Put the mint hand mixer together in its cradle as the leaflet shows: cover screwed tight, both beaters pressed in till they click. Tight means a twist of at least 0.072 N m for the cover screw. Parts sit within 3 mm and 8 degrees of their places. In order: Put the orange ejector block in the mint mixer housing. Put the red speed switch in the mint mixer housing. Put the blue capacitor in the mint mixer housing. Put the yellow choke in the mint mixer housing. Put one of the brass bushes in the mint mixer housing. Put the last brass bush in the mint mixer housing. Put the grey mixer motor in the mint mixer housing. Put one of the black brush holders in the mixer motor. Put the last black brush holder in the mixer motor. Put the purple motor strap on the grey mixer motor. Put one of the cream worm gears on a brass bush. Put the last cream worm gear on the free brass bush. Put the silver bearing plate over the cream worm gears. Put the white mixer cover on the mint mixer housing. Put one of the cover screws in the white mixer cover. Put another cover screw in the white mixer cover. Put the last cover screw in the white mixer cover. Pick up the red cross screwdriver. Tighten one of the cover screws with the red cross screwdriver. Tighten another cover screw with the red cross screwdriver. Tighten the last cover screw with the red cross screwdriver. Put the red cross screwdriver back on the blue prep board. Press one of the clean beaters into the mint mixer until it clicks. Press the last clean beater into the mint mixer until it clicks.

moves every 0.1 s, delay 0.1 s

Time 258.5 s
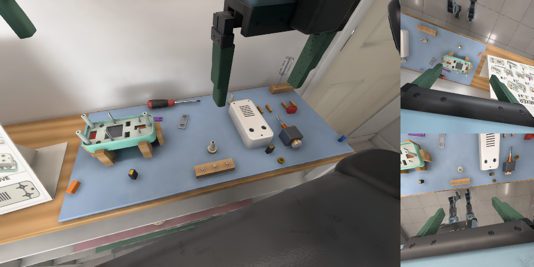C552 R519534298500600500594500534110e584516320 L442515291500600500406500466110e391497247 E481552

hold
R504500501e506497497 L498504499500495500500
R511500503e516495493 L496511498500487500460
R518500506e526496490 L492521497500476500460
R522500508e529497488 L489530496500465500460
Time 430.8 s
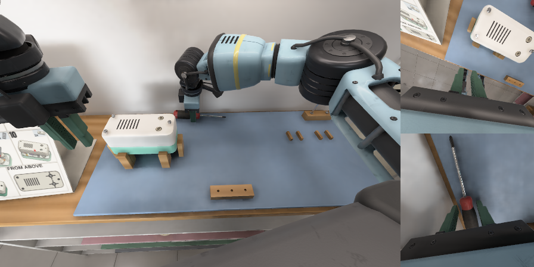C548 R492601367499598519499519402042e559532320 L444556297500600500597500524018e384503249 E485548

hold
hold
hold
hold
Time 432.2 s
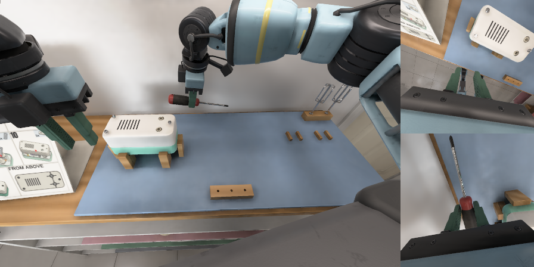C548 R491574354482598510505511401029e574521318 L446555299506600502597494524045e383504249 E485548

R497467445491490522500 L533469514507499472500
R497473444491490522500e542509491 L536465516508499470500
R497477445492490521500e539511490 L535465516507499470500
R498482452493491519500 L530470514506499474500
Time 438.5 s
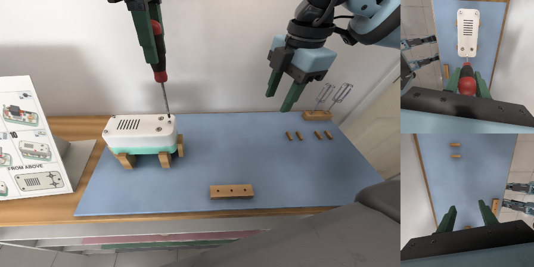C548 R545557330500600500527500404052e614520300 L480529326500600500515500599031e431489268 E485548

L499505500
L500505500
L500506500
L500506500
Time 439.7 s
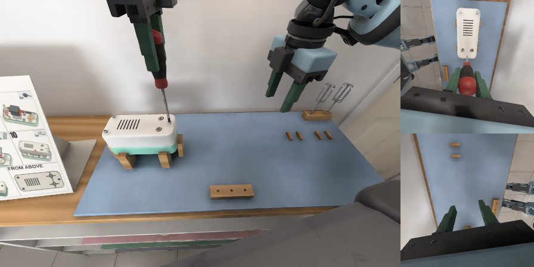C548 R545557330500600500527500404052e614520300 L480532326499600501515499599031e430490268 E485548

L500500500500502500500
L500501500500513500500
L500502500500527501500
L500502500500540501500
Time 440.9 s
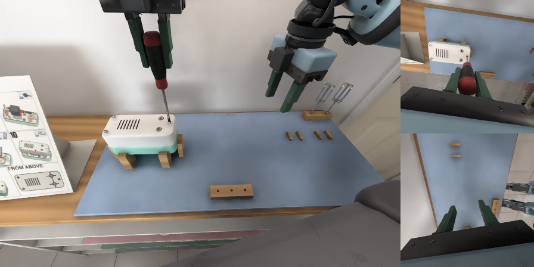C548 R545557330500600500527500404052e614520300 L480532326500600501596500473031e426499274 E485548

L500501500500554500500
L500501500500554500500
L500501500500554500500
L500501500499554500500
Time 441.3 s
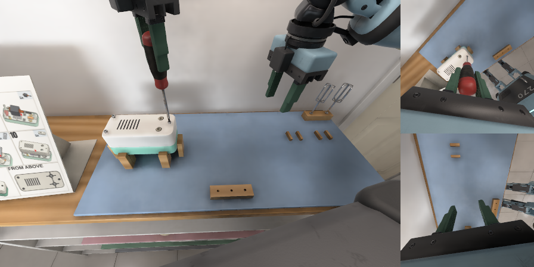C548 R545557330500600500527500404052e614520300 L480532326500600501547501412031e425503276 E485548

L500501500499554500500
L501501500500554500500
L500501500500554500500e501499500
L500501500499554500500e501496498
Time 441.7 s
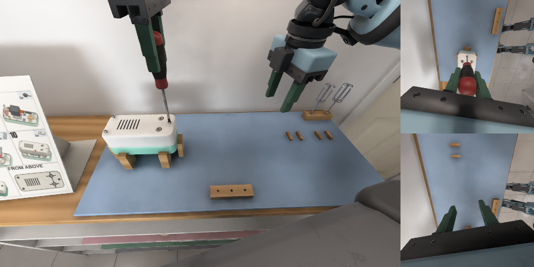C548 R545557330500600500527500404052e614520300 L480532326500600500468500405031e426505277 E485548

L500501500500555500500
L501501500500554500500e500500500
L500501501499554500500e502497499
L500501500499554500500
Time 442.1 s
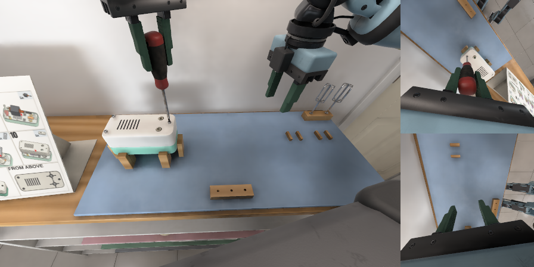C548 R545557330500600500527500404052e614520300 L480532326500600500409500458031e426505277 E485548

L500501500500553500500e500498499
L500501500500545500500
L500501500500535500500
L501501500500520500500
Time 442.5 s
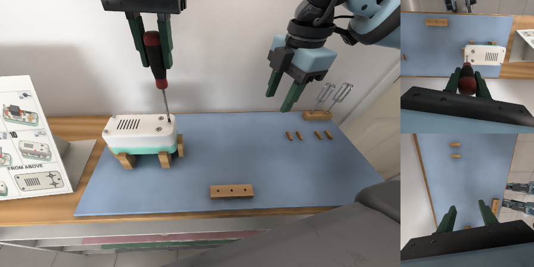C548 R545557330500600500527500404052e614520300 L480532326499600500404499528031e426505277 E485548

hold
hold
L500496500500498500500
L500492500500492500500e503493497
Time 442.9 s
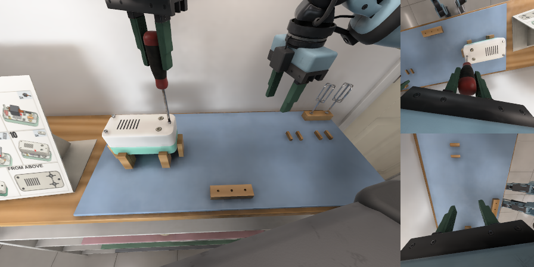C548 R545557330500600500527500404052e614520300 L480532326499600500408499539031e427505277 E485548

L500492500500473500500e503483491
L500497500500454500500e502482490
L500499500501445500500
L500500500501443499500
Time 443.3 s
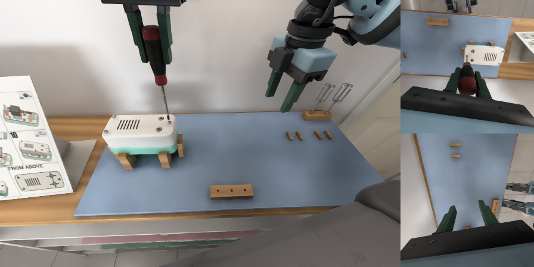C548 R545557330500600500527500404052e614520301 L480530326499600499400499491031e428499274 E485548

L500500500500443499500
L499499500500444499500e501490493
L500499501500445500500
L500499500500447500500
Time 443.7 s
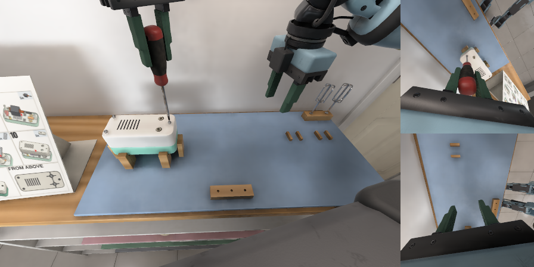C548 R545557330500600500527500404052e615520300 L480530326500600500441500419031e428495272 E485548

L500500500500447500500
L499500500500445500500
L500500500501443500500
L500499500501443500500
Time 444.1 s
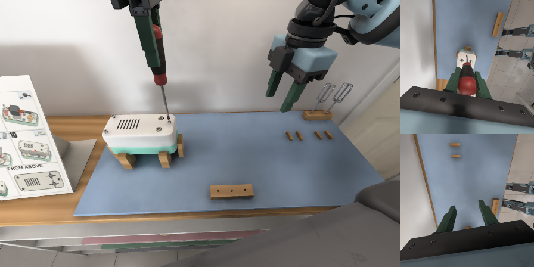C548 R545557330500600500527500404052e615520300 L480530326501600500518500402031e429492269 E485548

L500500500500444500500
L500500500500443500500
L500500500500443500500e507488491
L499499500500443500500
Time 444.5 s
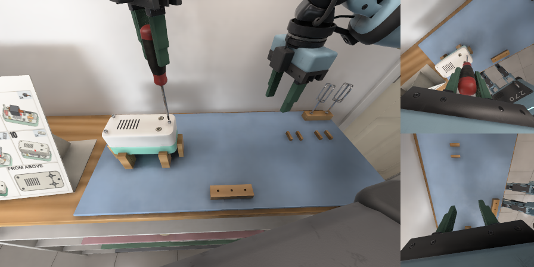C548 R545557330500600500527500404052e614520300 L480530326500600501586500449031e431488266 E485548

L499499500501443500500
L500500500501443500500
L500499500500443500500e512489490
L500500499500443500500
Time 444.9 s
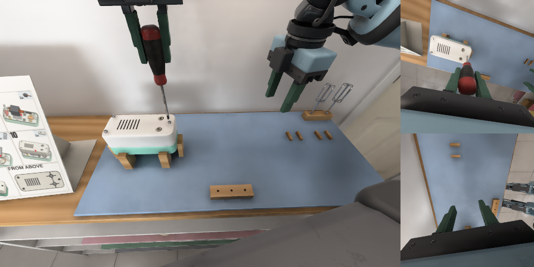C548 R545557330500600500527500404052e615520300 L480530326500600501595500532031e435483263 E485548

L500499500500443500500
L500500500500445500500
L499499500500462500500
L500500500500485500500
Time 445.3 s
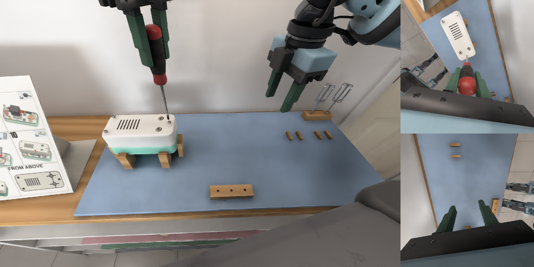C548 R545557330500600500527500404052e614520300 L480530326499600501542500591031e440480260 E485548

hold
hold
L500500500500500500500
L501502500e496502502
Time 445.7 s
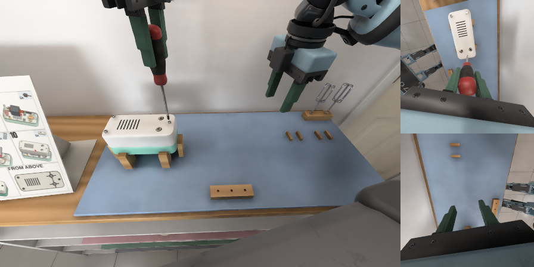C548 R545557330500600500527500404052e614520300 L480530326499600501536500593031e440480260 E485548

L501506499e493504504
L500509499500504500500e490506506
L500506500500524500500e487510509
L500502500499545500500e487511510
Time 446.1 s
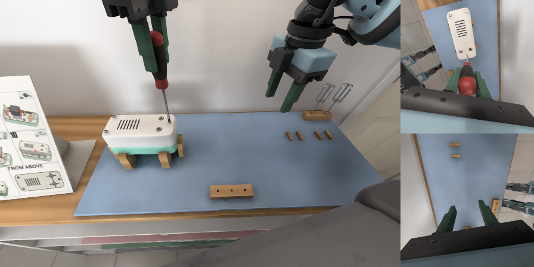C548 R545557330500600500527500404052e614520300 L480532326499600501549499587031e436483262 E485548

L500502501499556500500
L500502500499558500500
L500502500499558500500
L500502500499558500500
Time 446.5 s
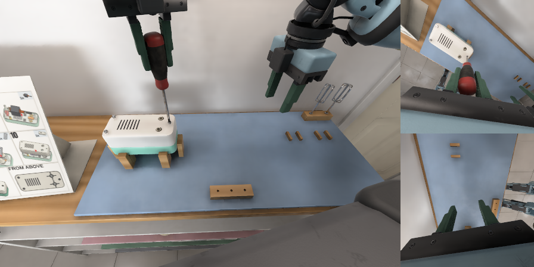C548 R545558330500600500527500404052e614521300 L480533326499600501598501521031e431488267 E485548

L500502500499558500500e493511507
L500502500499558499500
L500502500499558500500
L500502500499559500500
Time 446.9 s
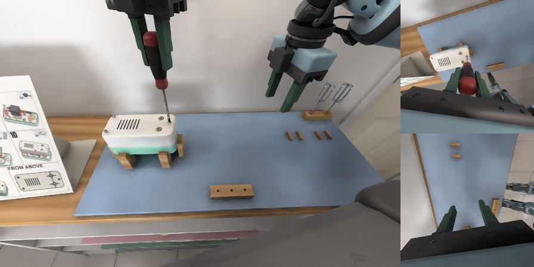C548 R545557330500600500527500404052e614520300 L480532326500600501580501440031e429493270 E485548

L500502500499559500500e496510507
L500502500499558500500
L500503500499558500500
L500503500499558500500
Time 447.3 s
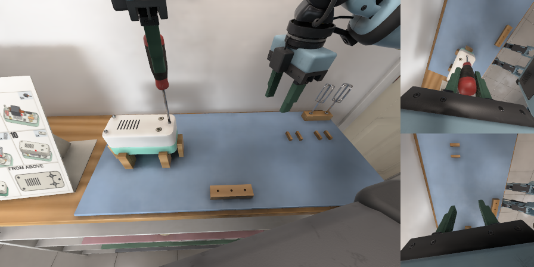C548 R545557330500600500527500404052e614521301 L480533326499600501506501400031e427497273 E485548

L500503500499558500500e498509505
L500503500499558500500
L500503500499559500500
L500503501499559500500
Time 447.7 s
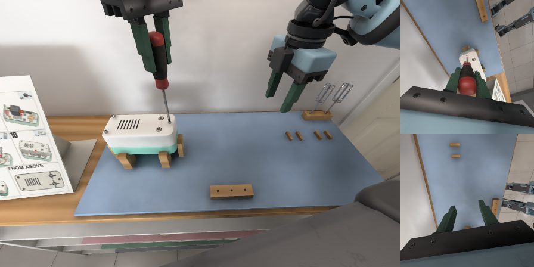C548 R545557330500600500527500404052e614520300 L480532326499600500428500431031e426501275 E485548

L500503501499558500500
L501503501499558500500e501507504
L501503500499558500500
L501503500500554500500
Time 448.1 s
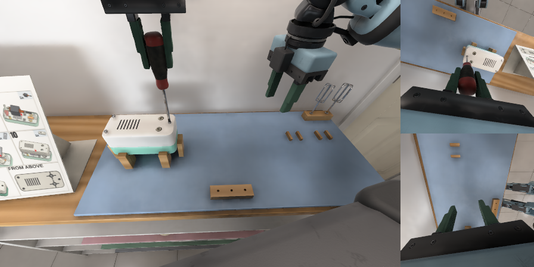C548 R545557330500600500527500404052e614520300 L480532326499600500400499510031e427504277 E485548

L500503500500534500500
L500503501500513500500
hold
hold
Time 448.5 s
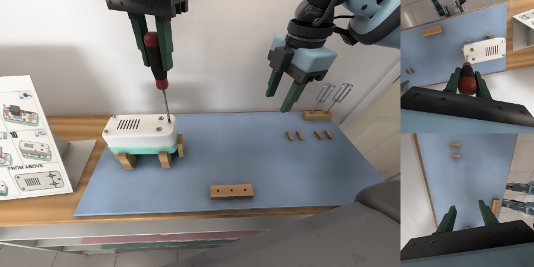C548 R545557330500600500527500404052e614520300 L480532326498600500408498539031e427506278 E485548

L501497501500498500500
L501492501500493500500e504488494
L500492500500474500500e503483491
L500496499501454500500e501487493
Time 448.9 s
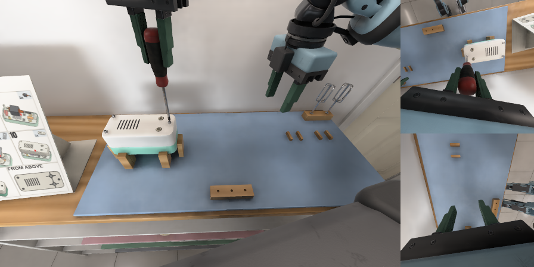C548 R545557330500600500527500404052e614520300 L480530326498600500402498522031e428502276 E485548

L500499500501445499500e500491495
L500500501501443499500
L499500500500443500500
L500500500500443500500
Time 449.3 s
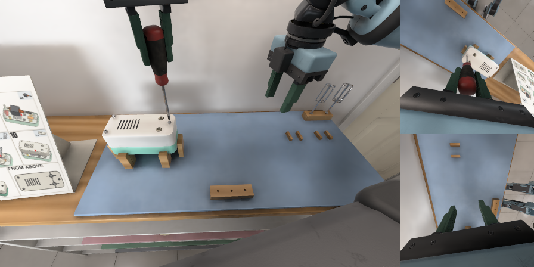C548 R545557330500600500527500404052e614520300 L480530326499600500419499442031e428498274 E485548

L501499500500443499500e502490493
L500500500501444500500
L500499500501446500500
L500500500500447500500
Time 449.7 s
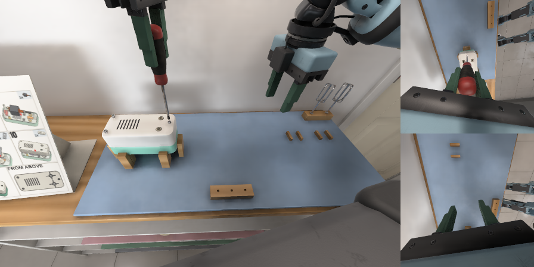C548 R545557330500600500527500404052e614520300 L480530326500600500489500401031e429494271 E485548

L499500500500446500500
L500500500501444500500
L500499500501443500500
L500500500501443500500
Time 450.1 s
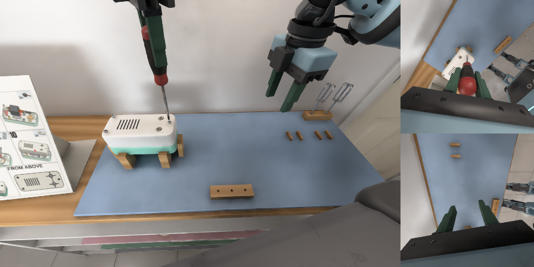C548 R545557330500600500527500404052e614520300 L480530326500600500566500425031e430491269 E485548

L500499500501443500500
L499500500500443499500e506488491
L499500500500443499500
L500499500501443500500
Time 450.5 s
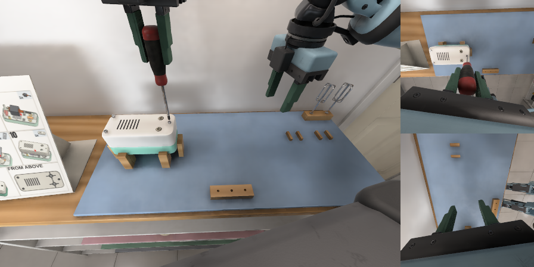C548 R545557330500600500527500404052e614520300 L480530326500600501600500500031e433486265 E485548

L500499500500443501500
L500500500500443500500
L499500500501444500500e511489490
L499500500501445500500
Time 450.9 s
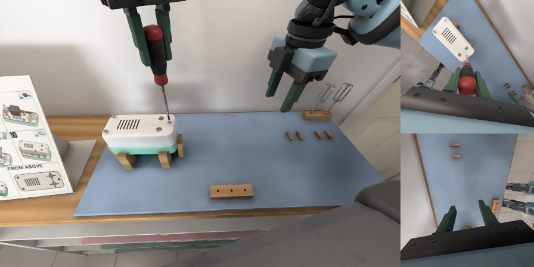C548 R545557330500600500527500404052e614520300 L480530326499600501565500576031e437482262 E485548

L500504499500462500500
L500510499e497502502
L500509500499517500500e484513512
L500504500499543500500e480517515
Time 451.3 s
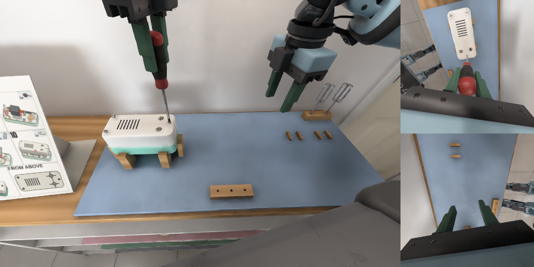C548 R545557330500600500527500404052e614520300 L480532326499600501546499589031e436483262 E485548

L500503501499555500500
L500503500499558500500
L500503500499559500500
L500503500499559500500
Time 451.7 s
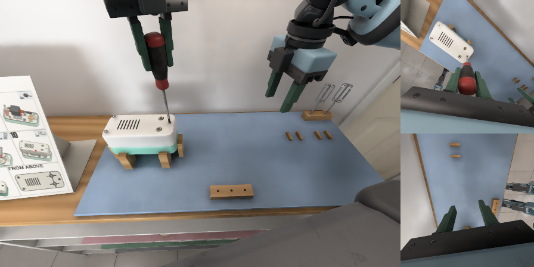C548 R545557330500600500527500404052e614521300 L480533326499600502597501525031e431489267 E485548

L499503501499558499500
L500503501499558499500e494511508
L500503500499559500500
L501503500499559500500
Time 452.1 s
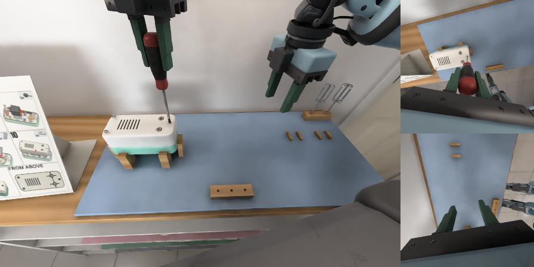C548 R545557330500600500527500404052e615520300 L480533326500600501582501443031e428494270 E485548

L500503500499559500500
L500503500499559500500
L500503500499558500500e497510506
L500503501499558500500
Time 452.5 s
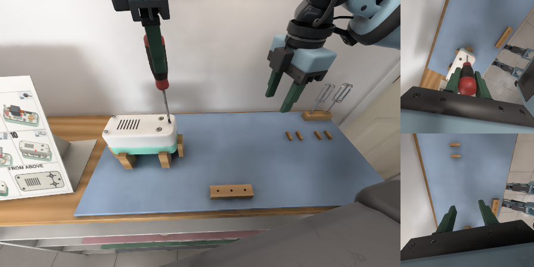C548 R545557330500600500527500404052e614520300 L480533326499600501510501401031e427498273 E485548

L500503501498559500500
L500503501499559500500
L499503500499559500500
L499503500499559500500e498508504
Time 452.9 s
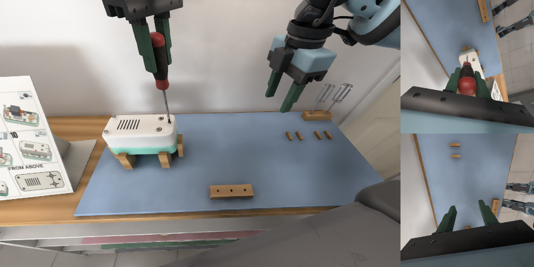C548 R545557330500600500527500404052e614521300 L480533326499600500431499428031e427503276 E485548

L500503501499558500500
L500503501499558500500
L500503501499558500500
L500503501499557500500
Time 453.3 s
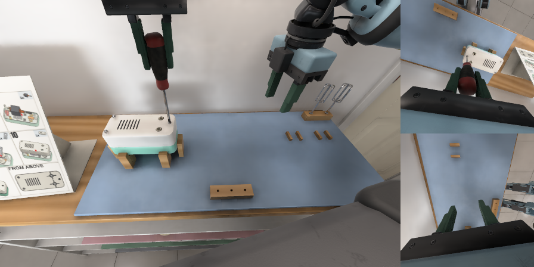C548 R545557330500600500527500404052e614520300 L480533326498600500400498505031e427506278 E485548

L500503501499540500500
L500503500500517500500
hold
L500503501
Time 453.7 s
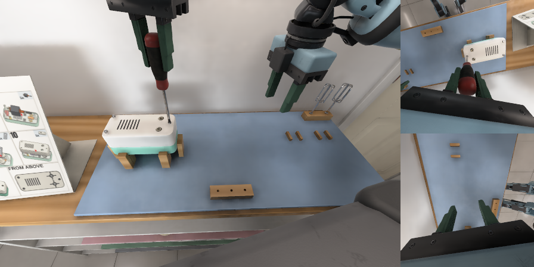C548 R545557330500600500527500404052e614520301 L480533325498600501408498540031e427507278 E485548

hold
L500498501500499499500e499495497
L500493501500495499500e502488494
L500492500500478500500e503485492
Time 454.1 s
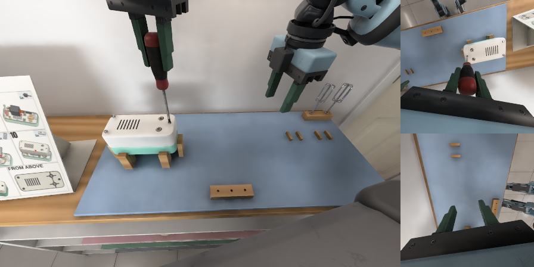C548 R545557330500600500527500404052e615520300 L480531326499600500407499536031e427504277 E485548

L500496500501457500500e502487494
L500498500501446500500e501491495
L500500500500444499500
L500500500500444499500
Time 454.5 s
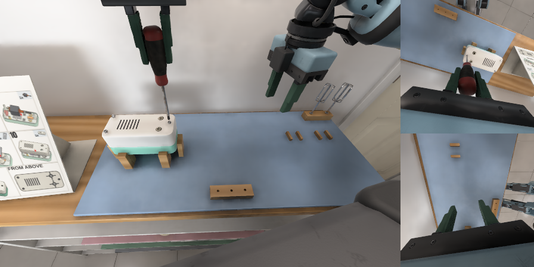C548 R545557330500600500527500404052e614520300 L480530325499600500406499465031e428500275 E485548

L499499500500443500500e501490494
L500500500501443500500
L500499500501443500500
L500500500500444500500
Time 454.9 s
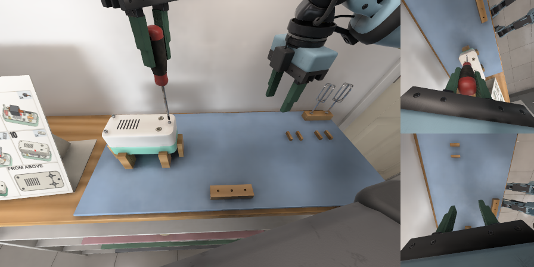C548 R545557330500600500527500404052e614520300 L480530326500600500465500406031e428496272 E485548

L500500501500447500500
L500500501501447500500
L500499500501445500500
L499500499501444500500
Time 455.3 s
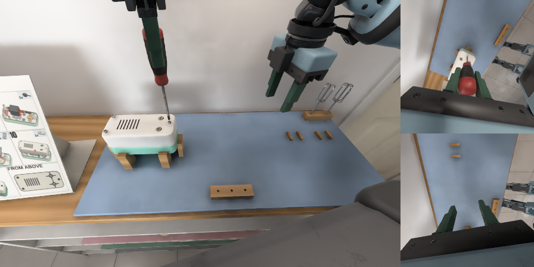C548 R545557330500600500527500404052e614520300 L480530326500600500544500410031e429493270 E485548

L500500500500443499500
L500499500500443499500e505489492
L500500500500443500500
L500500500501443501500
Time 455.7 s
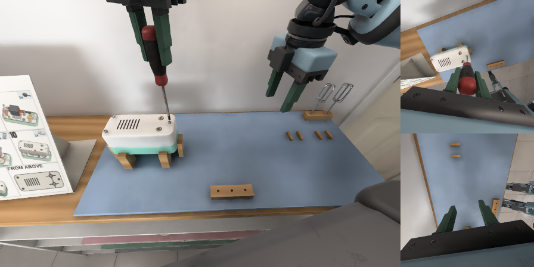C548 R545557330500600500527500404052e614520300 L480530326500600501597500474031e431489267 E485548

L499499500501443500500
L499499500500443500500e508488491
L499500500500443500500
L501500500501443500500
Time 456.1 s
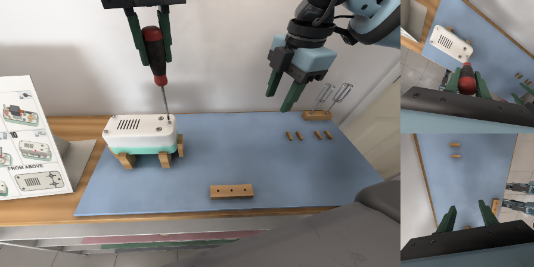C548 R545557330500600500527500404052e615520300 L480531326499600501582500557031e434485264 E485548

L500500499500444500500
L500503500500458500500
L500509500500481500500
L500510500500510500500e491507505
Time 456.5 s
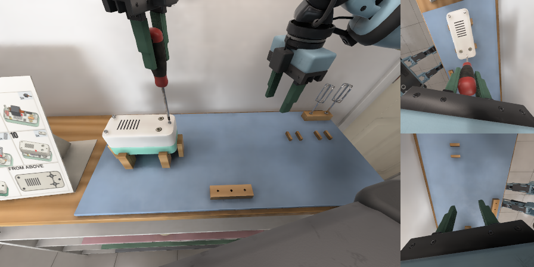C548 R545558330500600500527500404052e614521300 L480533326499600501537500593031e437483262 E485548

L499504500500537500500
L499503501499553500500
L500503501499558500500
L500503500499559500500
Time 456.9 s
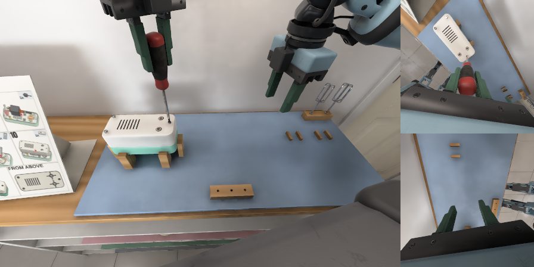C548 R545557330500600500527500404052e614520300 L480533326499600501587500550031e432487266 E485548

L500503500500559500500
L500503500499558500500e492511507
L500503501499559500500
L500503501499559500500
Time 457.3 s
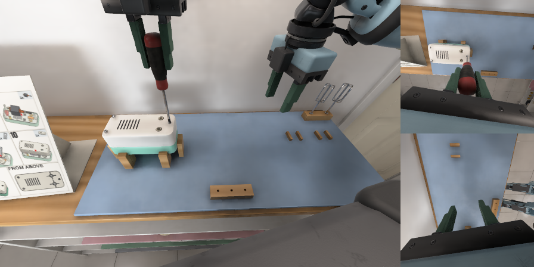C548 R545557330500600500527500404052e614520300 L480533326499600501594501466031e429492269 E485548

L500503501499558500500
L500503500499558499500e495511507
L499503500499559499500
L500504500499559500500
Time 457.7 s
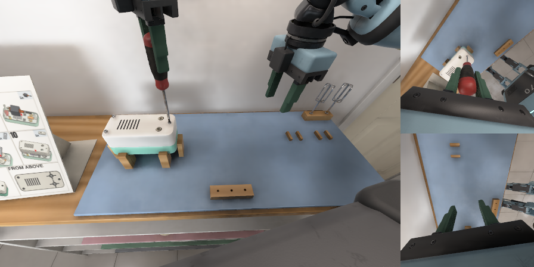C548 R545557330500600500527500404052e614520300 L480533326500600501535501406031e427496272 E485548

L500504501499559500500
L500504501499558500500e498510506
L500504501499558500500e498509505
L500504500499559500500e498510505
